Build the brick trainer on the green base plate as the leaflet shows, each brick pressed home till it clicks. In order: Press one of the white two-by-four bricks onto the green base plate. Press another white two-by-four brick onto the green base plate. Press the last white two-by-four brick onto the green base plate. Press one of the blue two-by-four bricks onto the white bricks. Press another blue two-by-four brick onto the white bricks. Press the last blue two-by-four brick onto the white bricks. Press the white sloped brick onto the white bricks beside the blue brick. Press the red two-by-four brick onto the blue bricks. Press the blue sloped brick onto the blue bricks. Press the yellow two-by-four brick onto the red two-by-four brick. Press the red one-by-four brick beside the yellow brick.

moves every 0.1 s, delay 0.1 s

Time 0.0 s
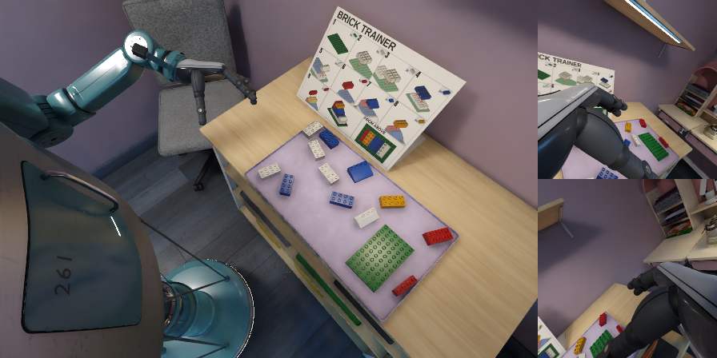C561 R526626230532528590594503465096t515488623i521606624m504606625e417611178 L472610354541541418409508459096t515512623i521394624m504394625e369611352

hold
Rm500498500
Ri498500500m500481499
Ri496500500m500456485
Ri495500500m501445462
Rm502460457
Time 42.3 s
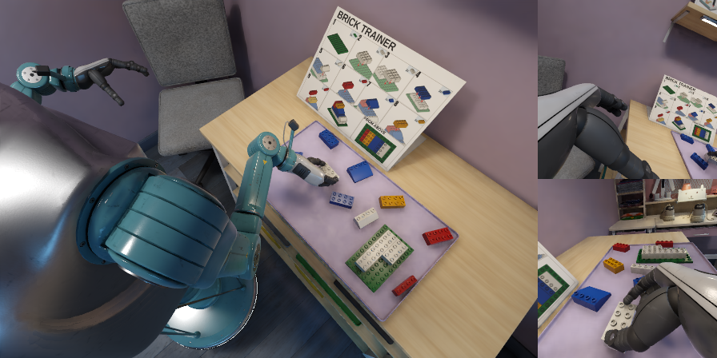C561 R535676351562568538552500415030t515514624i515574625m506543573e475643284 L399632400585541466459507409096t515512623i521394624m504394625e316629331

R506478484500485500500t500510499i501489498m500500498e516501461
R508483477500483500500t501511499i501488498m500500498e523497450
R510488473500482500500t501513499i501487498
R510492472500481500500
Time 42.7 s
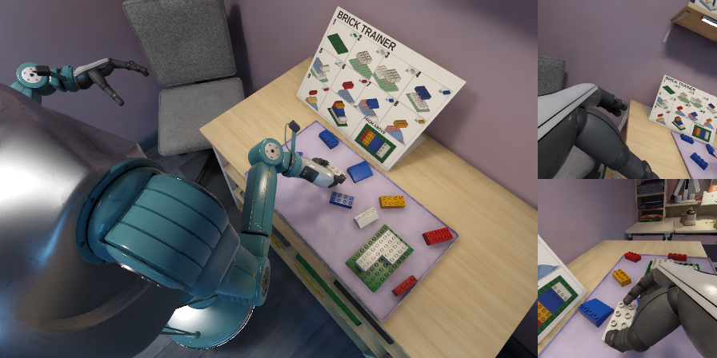C561 R537667345554568549567500426030t515514624i515574625m506543570e481643269 L399632400585541466459508409096t515512623i521394624m504394625e316629331

R511495471500481500500t501515498i502486497m500500499
R511497470500481499500t501516498i502485497m500500498
R512498470500482499500t501517497i502483496e525466443
R512498471500482500500t501518497m500501498
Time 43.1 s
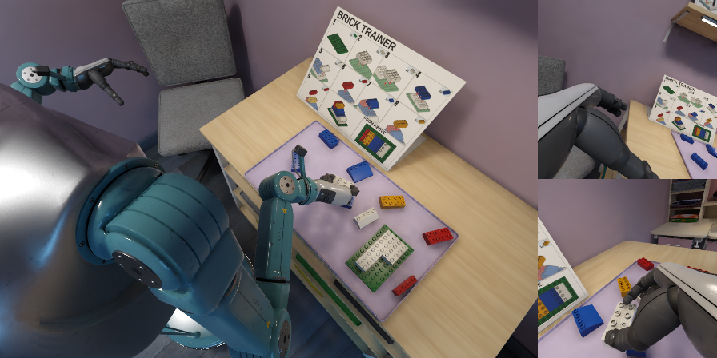C561 R541664333538568562585500448029t515514625i516574625m506543569e489635245 L399632400585541466459508409096t515512623i521394624m504394625e316629331

R511499471500482500500t501519497i501481496
R511500470500481500500t501520496i501480495
R511500471500481500500t501521496i502479495m500500499
R512500472500482500500t501522496m500500498
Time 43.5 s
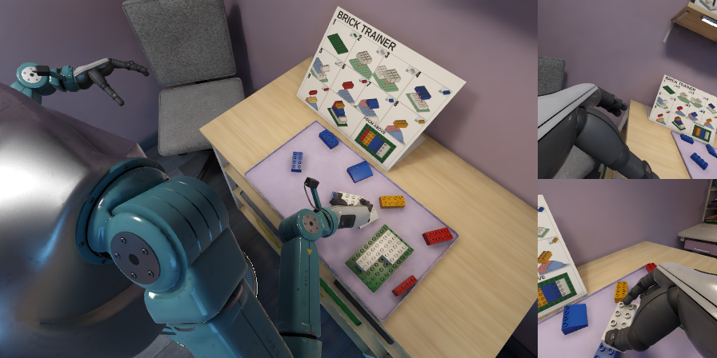C561 R546664319517568571597500476030t515514624i515574626m506544567e501611220 L399632400585541466459508409096t515512623i521394624m504394625e316629331

R512500472500482500500t502523496i503477494e512455477
R512501471500481500500t501524495i502476493m500500498e508461482
R511502471500481500500t502525495i502475493e500472486
R511502472501482500500i503476493e495483490
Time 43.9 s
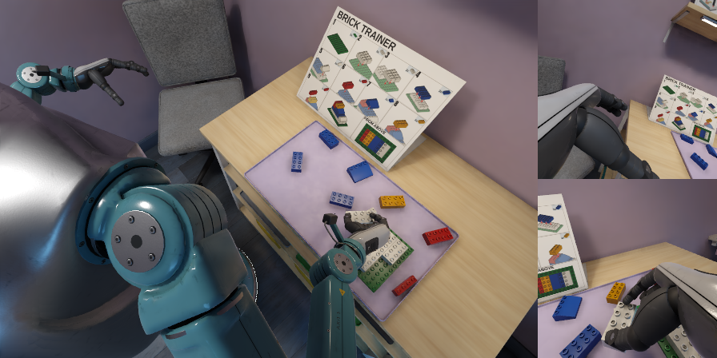C561 R550664307497569573600500504030t515514625i515574626m506544564e504595212 L399632400585541466459508409096t515512623i521394624m504394625e316629331

R511503472501482500500
R511504472500481500500t501524495i502477494m500501499
R511504472500481500500
R511504473500481500500
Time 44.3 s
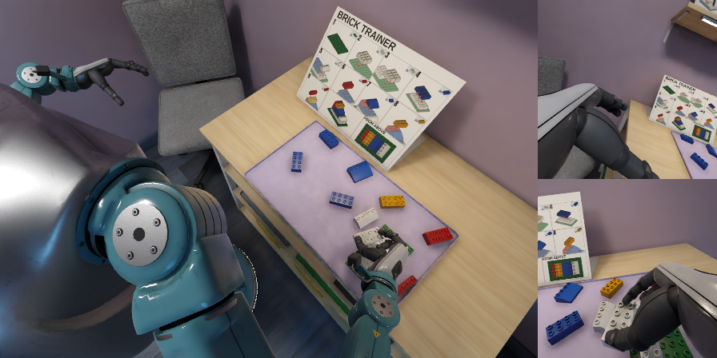C561 R554665295478568569595500531030t515514625i516574626m506545563e501594210 L399632400585541466459508409096t515512623i521394624m504394625e316629331

R510505474500482500500
R510507475500482500500t501523495i503478494
R509508479500484500500t501522496i503479495
R506509485500487500500t501521496
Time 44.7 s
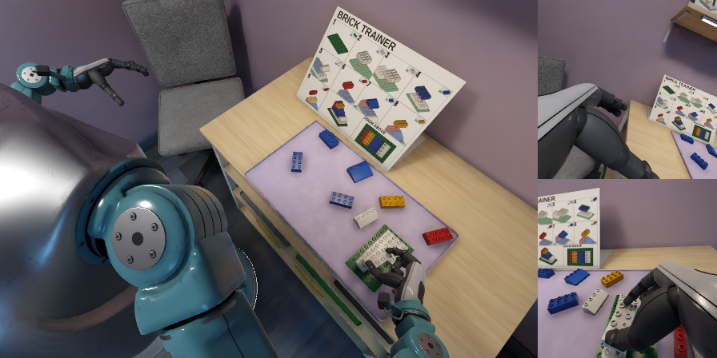C561 R558667284462568562585499552030t515515624i514574625m506545563e504597213 L399632400585541466459508409096t515512623i521394624m504394625e316629331

R503507492500492501500
Ri503480495
R500501500499499500500
hold
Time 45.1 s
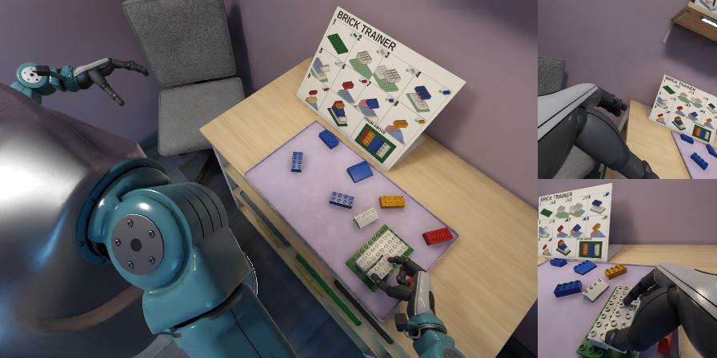C561 R559670280454568557578500563030t515515624i515574626m506545563e508599217 L399632400585541466459508409096t515512623i521394624m504394625e316629331

R500500500
R501503500i502479494
R502508501500501501500
R502511501499501501500
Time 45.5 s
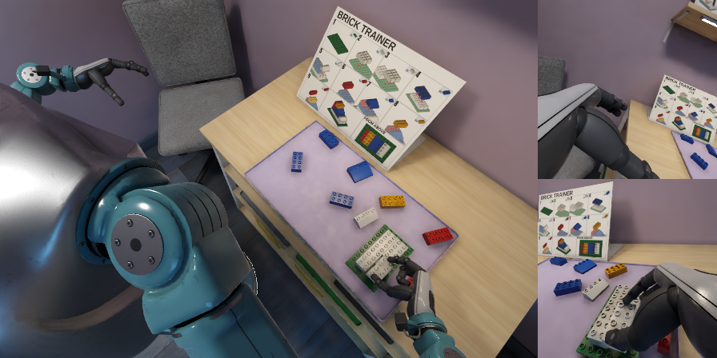C561 R559671280454569556578500563030t515515624i516574626m506545563e509600217 L399632400585541466459508409096t515512623i521394624m504394625e316629331

R501511501t502523496i502478494
R500509501
R501506502t502524495i502477494
R500504503
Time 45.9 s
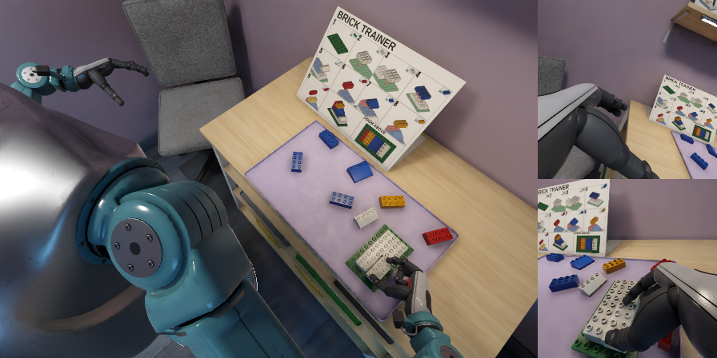C561 R560675280454568556578501562030t515514625i516574626m506545563e510602219 L399632400585541466459508409096t515512623i521394624m504394625e316629331

R501502504
R500502504t501523495i502478494
R500502503
R500503501t499505499i500495499
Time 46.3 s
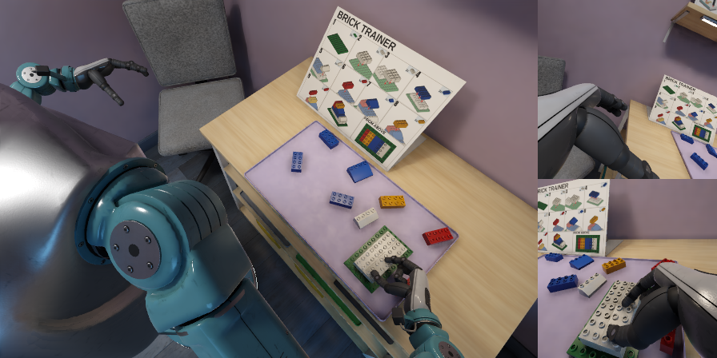C561 R560676282454569556578501562009t517529622i517560623m506545563e510603220 L399632400585541466459508409096t515512623i521394624m504394625e316629331

R500503500t497486504i497518505m500498508
R500506499t496483505
R499507498500500500500t495482504i498514503
R500500500t494486502i499510502
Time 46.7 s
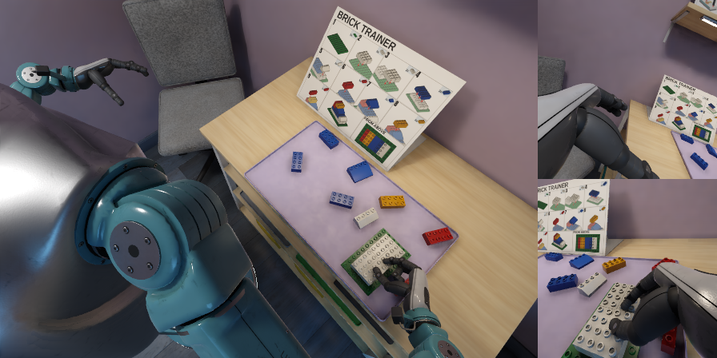C561 R560676282454568557578501562013t520526624i516563624m506543570e510604221 L398632400585541466459508409096t515512623i521394624m504394625e316629331

Rt492487501i499512502m500500502
Rt492487501i498512502m500500502
Rt493490500i500502500m500500502
Ri500498500m500500502
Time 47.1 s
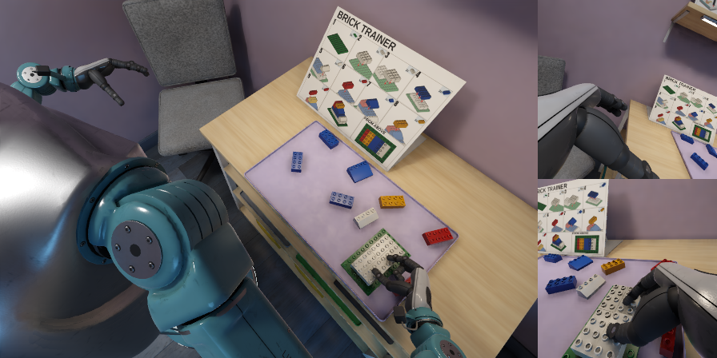C561 R561676282454568557578501562022t517521625i515574626m506543572e511603221 L399632400585541466459507409096t515512623i521394624m504394625e316629331

Rt495496500i501497500
R498502499t498502499i500497499
R497499499t499510498i501493498m500501499
R496499498t500516496i501488497m500500497
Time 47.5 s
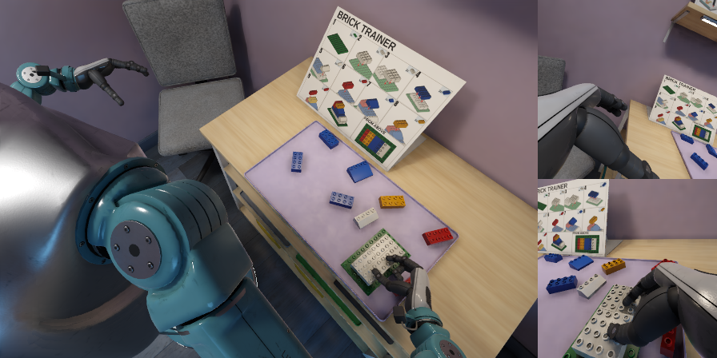C561 R560676282454568556578501562017t516525624i516570625m507543573e510603220 L399632400585541466459508409096t515512623i521394624m504394625e316629331

R495499497t501520495i502483496m500500497
R496499498m500500497
R498500499t499489503i498509503m500500502
Ri498513504m500500502
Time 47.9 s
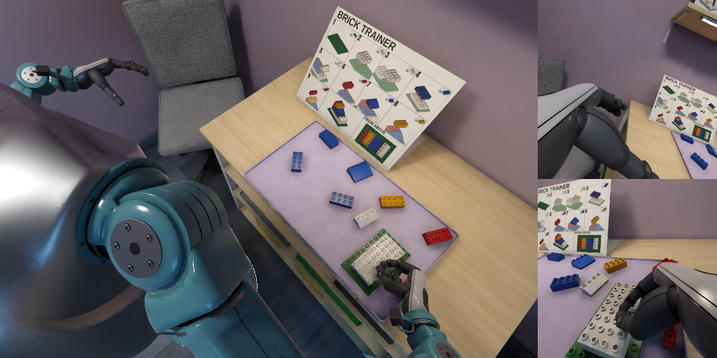C561 R559675281454569556578501562000t516542620i517555622m507543570e509602219 L399632400585541466459508409096t515512623i521394624m504394625e316629331

hold
Rt500496501i500502501m500500502
R499502499i500499500
R499504499
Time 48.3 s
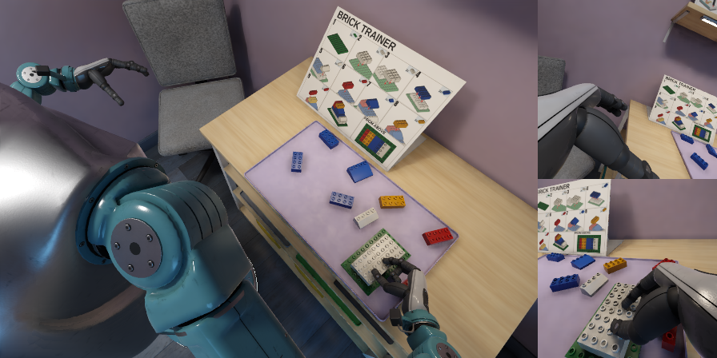C561 R559675281454568557578501562011t516529624i515567626m507543574e509602219 L399632400585541466459508409096t515512623i521394624m504394625e316629331

R499506500
R499508500t498497501
R498509500t496496501
R498510500t495495501
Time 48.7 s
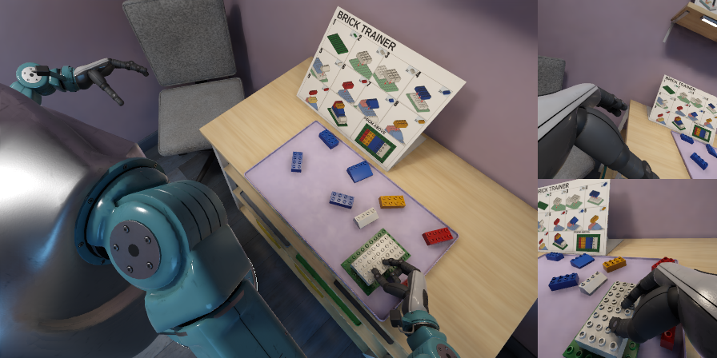C561 R560676281454568557578501562010t519530624i516566625m507543574e510603220 L398632400585541466459508409096t515512623i521394624m504394625e316629331

R497512499t493495501i499501500
R497514499500500499500
R496516498501500497500t490494500
R501501500500500500500
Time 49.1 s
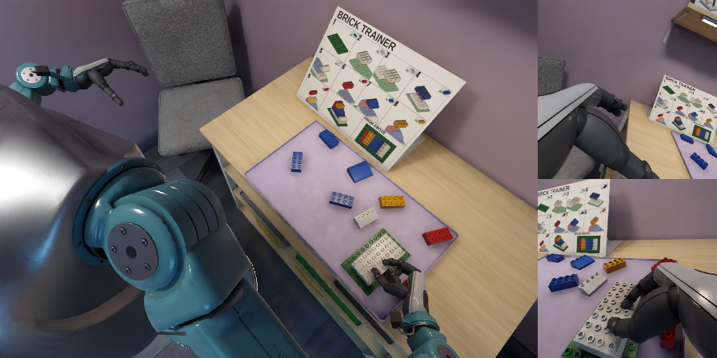C561 R560677281454567558578499562010t521529624i516565625m507543574e510605221 L398632400585540466459508409096t515512623i521394624m504394625e316629331

Rt487494501i497503501
Rt488494501i498502501
Rt489496500
Ri499504500
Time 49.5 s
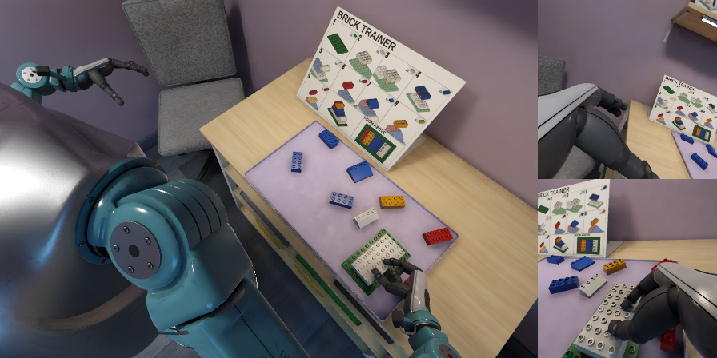C561 R560676282454567558578500562012t517527625i515565625m507543574e510604221 L398632400585541466459508409096t515512623i521394624m504394625e316629331

R500504499t489496499i499504500
hold
R500497500t489497499i499504501
R501488501t488497499
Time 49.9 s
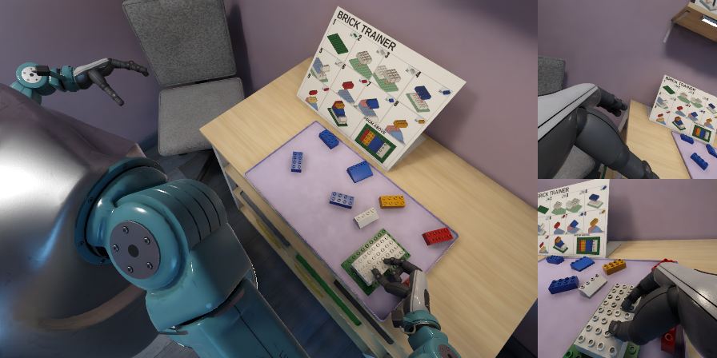C561 R560675282454567558578500562015t513526624i515567625m507543574e510603220 L398632400585541466459508409096t515512623i521394624m504394625e316629331

R501487501t491498500
R501492501t500501500i501499500
Rt508503501i501498500
Rt509503500
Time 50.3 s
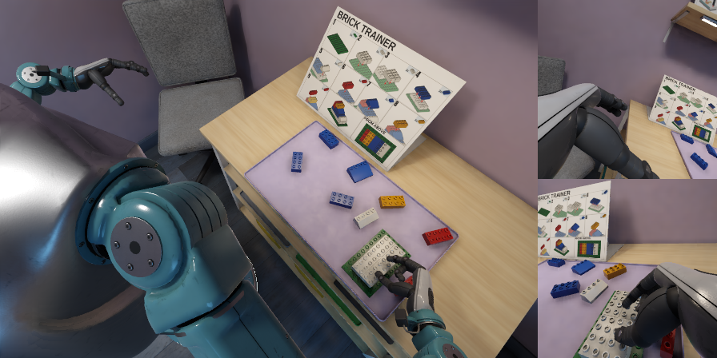C561 R560672282454567558578500562016t507524624i515568626m507543574e510601219 L399632400585541466459508409096t515512623i521394624m504394625e316629331

hold
R499505498
R498512496
R498512497
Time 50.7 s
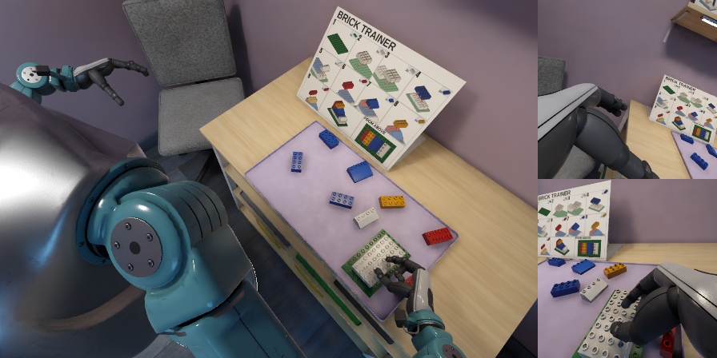C561 R560673281454567558578500562013t514527624i515567626m507543574e510601219 L399632400585541466459508409096t515512623i521394624m504394625e316629331

Rt501500500
hold
Ri500500499
hold
R500502499
R499505499
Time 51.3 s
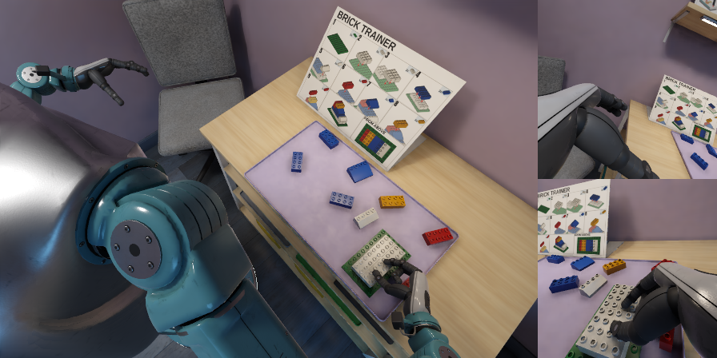C561 R560675281454567558578500562013t515527624i516566625m507543574e510603220 L399632400585541466459508409096t515512623i521394624m504394625e316629331

R499507499
R499509499t498499501
R499510499i499500501
R498512499499500500500t494498501
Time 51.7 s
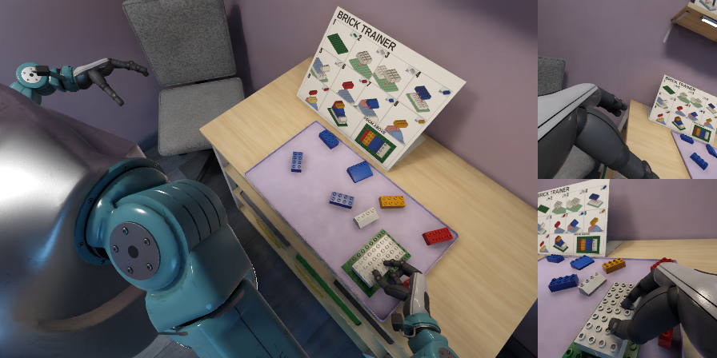C561 R560677280454567558578499562011t519529624i516566625m507543574e510604221 L398632400585541466459508409096t515512623i521394624m504394625e316629331

R497513499500500498500t494500500i499501500
R496514498502500495500t495505499i499497499m500500498
R496515498502500495500t495504499m500500497
Ri499498500m500500497
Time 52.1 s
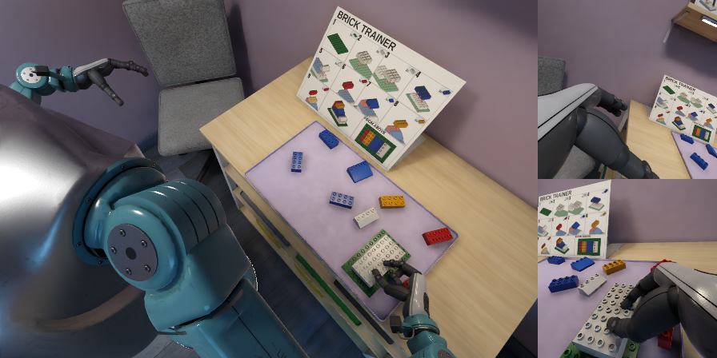C561 R560677280456566560578495563010t522529624i516564625m507543574e509607222 L398632400585540466459508409096t515512623i521394624m504394625e316629331

R498515499495501504500m500500497
R498515499490501510500i499499500m500500497
R497516499490500510500t493502500
Rt494501500i499502501
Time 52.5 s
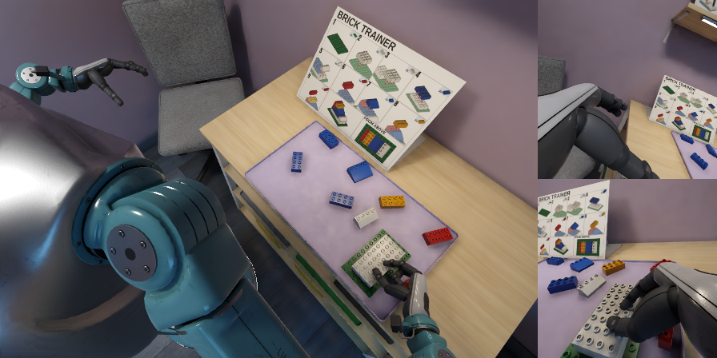C561 R561677281454566559578499562008t522530624i517562624m507543570e511605222 L398632400585540466459508409096t515512623i521394624m504394625e316629331

R494517496499499498500t494500500i498503501m500500501
R493517495504500492500i498504502
R494516496500500496500t494501500m500500502
R496516498492500505500
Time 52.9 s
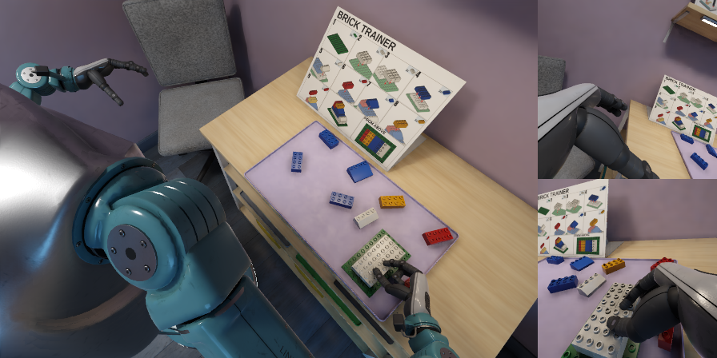C561 R560677281456565561578495562007t523531624i518562625m507543570e510607223 L398632400585540466459508409096t515512623i521394624m504394625e316629331

hold
R495517497497500500500m500500501
R494517496499500498500
Rm500500501
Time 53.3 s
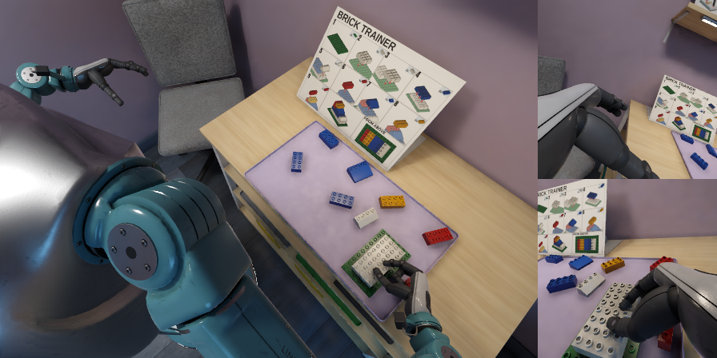C561 R561677281453566559578500562008t522530624i518561624m507543571e511605223 L398632400585540466459508409096t515512623i521394624m504394625e316629331

hold
Rm500500501
R502501500500500500500
R500497500498500500500
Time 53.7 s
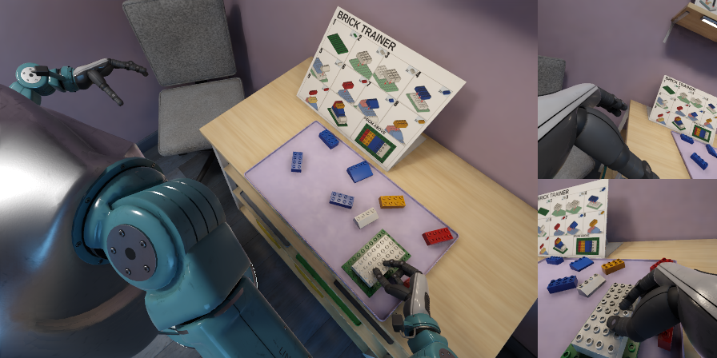C561 R561677281454566560578498562007t522530624i518562625m507543572e511606223 L398632400585540466459508409096t515512623i521394624m504394625e316629331

R498492502497500500500t494497500i498503500
R497492501i499504500m499500502
Rt498497500
R500499500t499499500
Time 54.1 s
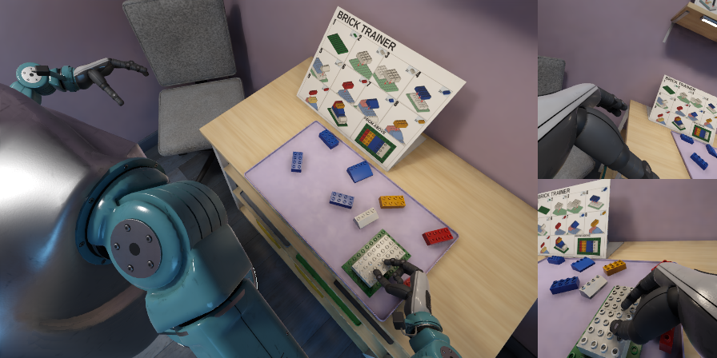C561 R560674281454567558578500562012t515528624i515566625m506543574e510602220 L398632400585541466459508409096t515512623i521394624m504394625e316629331

hold
hold
R495501496
R489503491
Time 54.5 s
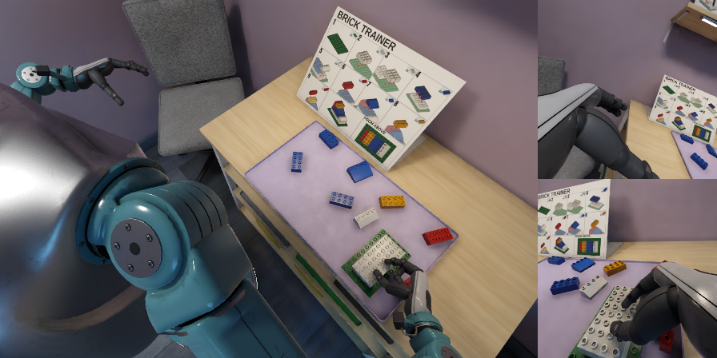C561 R559674280454567558578500562013t515527624i515566625m506543574e510602219 L399632400585541466459508409096t515512623i521394624m504394625e316629331

R490503492
R495501496
hold
hold
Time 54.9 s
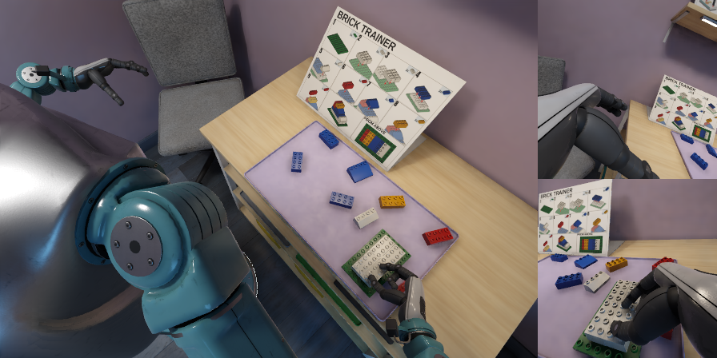C561 R557675278454567558578500562013t515527624i515566625m506543574e507601217 L399632400585541466459508409096t515512623i521394624m504394625e316629331

hold
R500502500
R500504500
R500505500
R499506500
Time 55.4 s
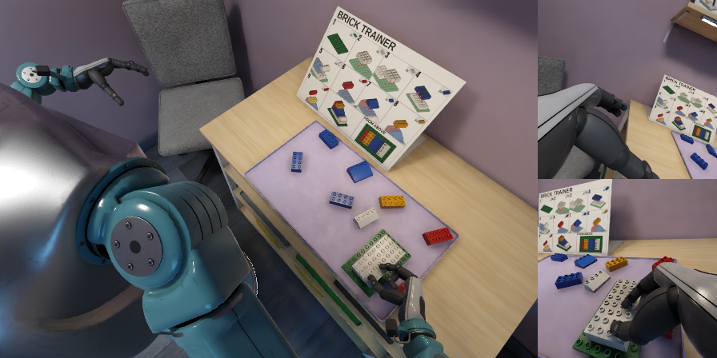C561 R557676278454567558578500562012t515528624i516565625m506543574e508602218 L399632400585541466459508409096t515512623i521394624m504394625e316629331

R499508499
R499509499
R499511499i498503501
R498513498500500499500t497499500
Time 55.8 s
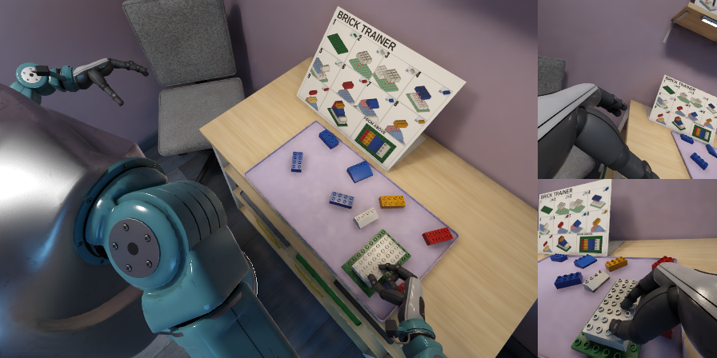C561 R557676278454567559578499562011t517528624i516564625m506543574e508603219 L398632400585541466459508409096t515512623i521394624m504394625e316629331

R497513498501500497500t495498501i497504502
R497514498498500500500
R497516498494500504500t493498501i497506501
R501501500500500500500
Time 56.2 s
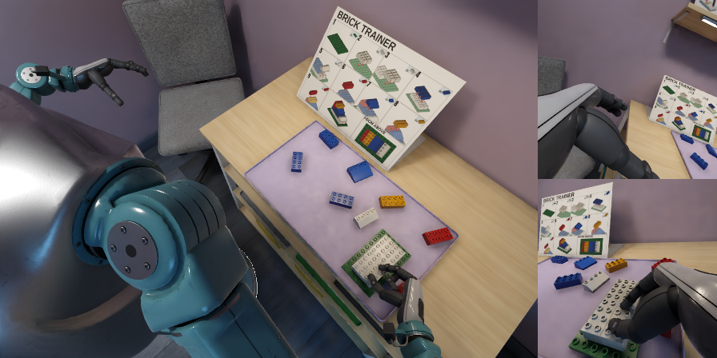C561 R557677278455566560578496562010t519528624i516563625m506543574e507605220 L398632400585540466459508409096t515512623i521394624m504394625e316629331

Rt492498500i496508501
Rt492497500i497508501
Ri497507501
Rt492498499
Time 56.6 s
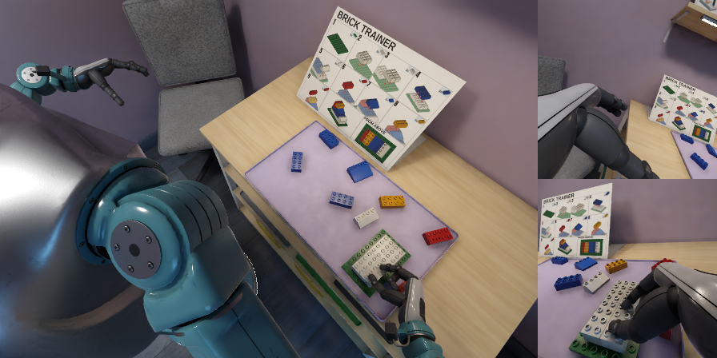C561 R557676278455566561578496562012t517527625i515565625m506543574e507605219 L398632400585541466459508409096t515512623i521394624m504394625e316629331

Ri497507501
R500499500
R501490502
R502486502i498504500
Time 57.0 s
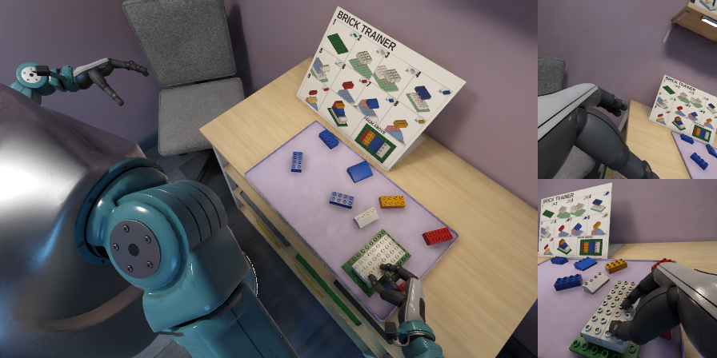C561 R557675278455566560578496562015t513526624i514570626m506543574e507603218 L399632400585541466459508409096t515512623i521394624m504394625e316629331

R501490501t501500500i501497499
Rt505501500i501495499
hold
Rt503501500
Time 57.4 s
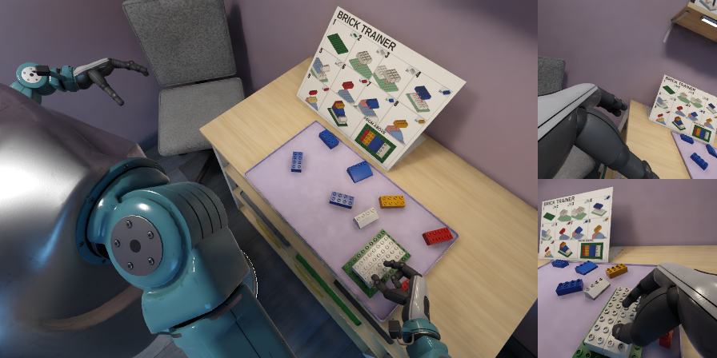C561 R558672279455566560578496562015t512526624i515568626m506543574e507601217 L399632400585541466459508409096t515512623i521394624m504394625e316629331

R498497503t502495500i500505499
R496491509t501489501i500511500
R493488514500504500500t501484500i500516500
R491490519499510499500t500483500i500517500
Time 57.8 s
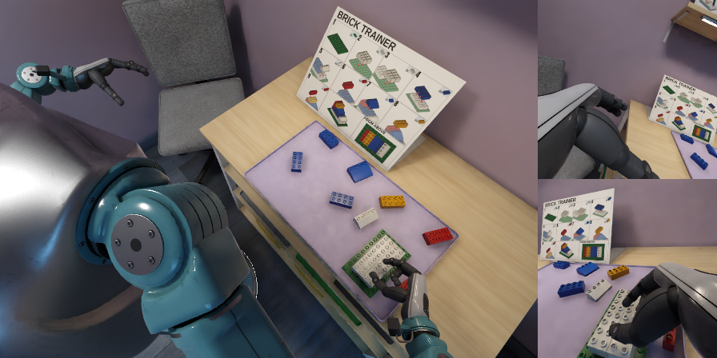C561 R557669281456566560578496562025t515519625i515575625m506543574e506598215 L399632400585541466459508409096t515512623i521394624m504394625e316629331

R488493522498514499500t500484500i500515500
R487494523498517499500
R487495524498518500500
R488497524498518500500
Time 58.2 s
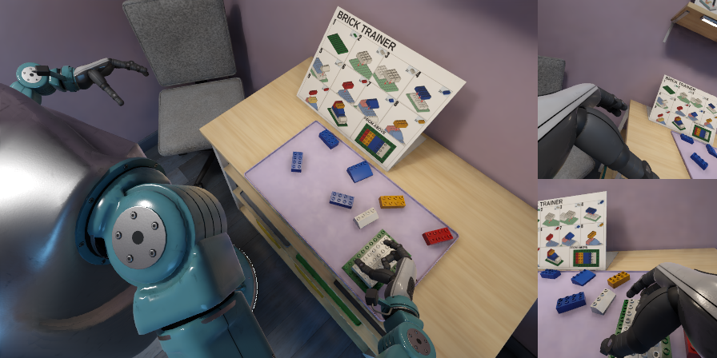C561 R553667290468568566588496547050t515502625i515592626m506543574e501595211 L399632400585541466459508409096t515512623i521394624m504394625e316629331

R488498524498519500500
R488499525498519500500
R487500525498519500500
R488500525498518500500
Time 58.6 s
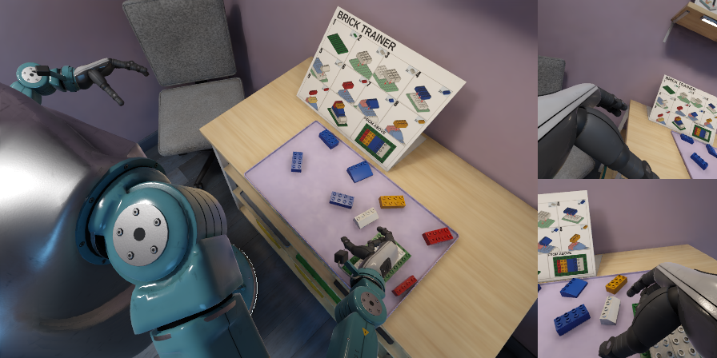C561 R548666300486570570598498521052t515501625i515592626m506543574e500594210 L399632400585541466459508409096t515512623i521394624m504394625e316629331

R488502524497518500500
R488503524497518500500
R489504524497518501500
R490505524497518501500
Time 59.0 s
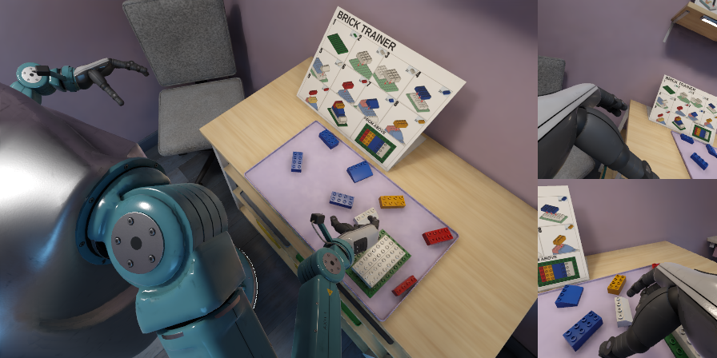C561 R543666311505572569600498494052t515501625i515592626m506543574e499605215 L399632400585541466459508409096t515512623i521394624m504394625e316629331

R491507521498516501500
R494508516498513501500
R497507510499508501500
hold
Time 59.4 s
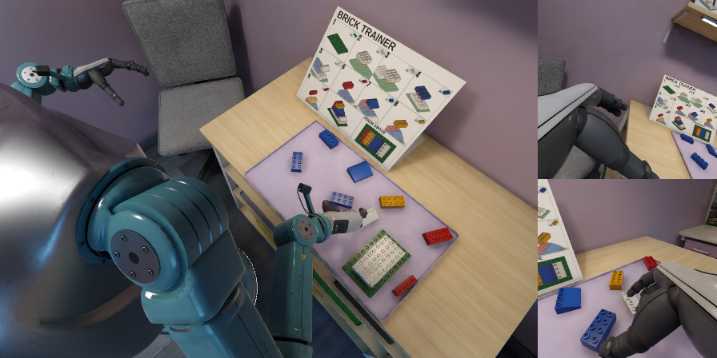C561 R540669320520575563596499471052t515501625i515592626m506543574e494621226 L399632400585541466459507409096t515512623i521394624m504394625e316629331

R500501501500501500500
hold
hold
R504509513499500501500e507508514
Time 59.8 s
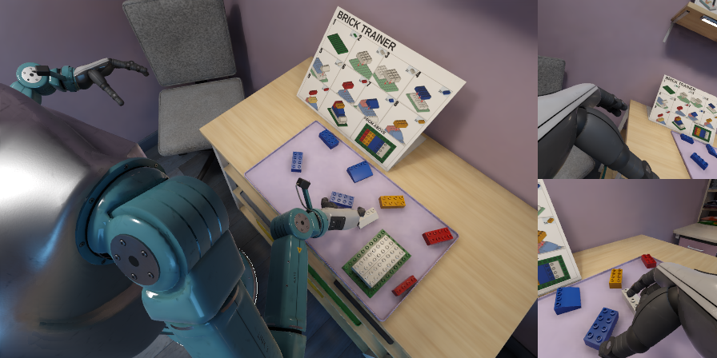C561 R540670321522575563595500468052t515501625i515592626m506543574e493624228 L399632400585541466459508409096t515512623i521394624m504394625e316629331

R508518525e508516527
R508521522e504515524
R504520511e499510514
R501514504e498505507
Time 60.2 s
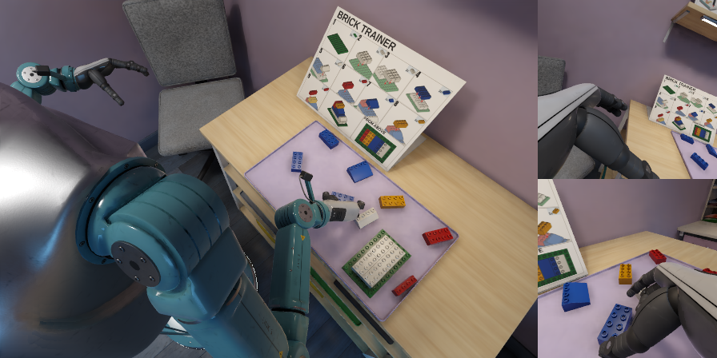C561 R543677329521576562595500468052t515501625i515592626m506543574e494629237 L399632400585541466459507409096t515512623i521394624m504394625e316629331

R500509501
R500505500
hold
R500500500500501500500
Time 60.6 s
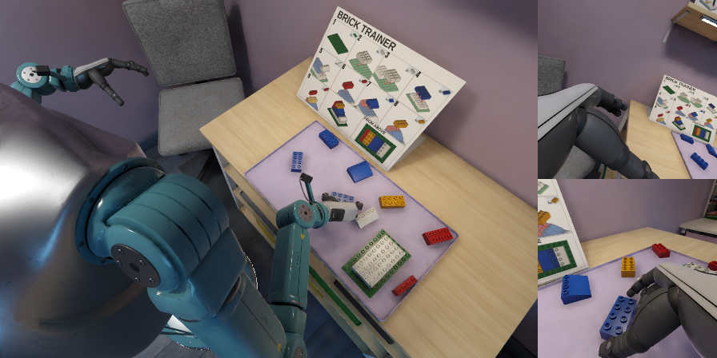C561 R543681329521576562595500468052t515501625i515592626m506543574e494630238 L399632400585541466459508409096t515512623i521394624m504394625e316629331

hold
hold
Rt500501500i500498500
Rt500507500i500493500
Rt500511500i500489500
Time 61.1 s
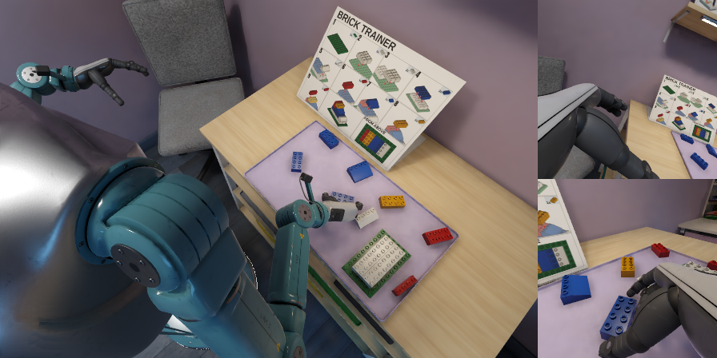C561 R543681329521576562594500467052t515501625i515592626m506543574e493630238 L399632400585541466459508409096t515512623i521394624m504394625e316629331

Rt500510500i500489500
Rt500510500i500495500
Rt500504500i500495500
Rt501516499i501482498m501500497
Rt502528495i503470494
R501498500t502532494i503468493m500500497
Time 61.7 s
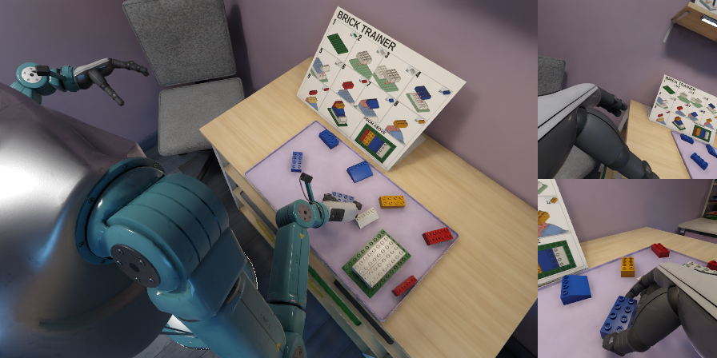C561 R543681329521576562594500467039t515509625i515583626m506543573e493630238 L399632400585541466459508409096t515512623i521394624m504394625e316629331

R501490498t503534493i504466492m500500497
R503481495500501500500m500500497
R508475487500506500500t502534493m500500497
R515472479500511500500m500500497e503493491
